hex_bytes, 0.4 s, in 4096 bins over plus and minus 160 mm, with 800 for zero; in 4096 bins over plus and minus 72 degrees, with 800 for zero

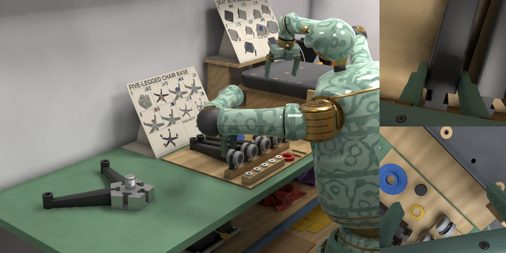R 367 484 2080, -7 97 22, 95 0 30, 110. L 143 714 1802, -1 100 0, 69 0 72, 39. Base. Camera 758, 0 32 95, 100 0 0

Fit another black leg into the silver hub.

80080080080080080000080E79563B8017F7746FFF800800800
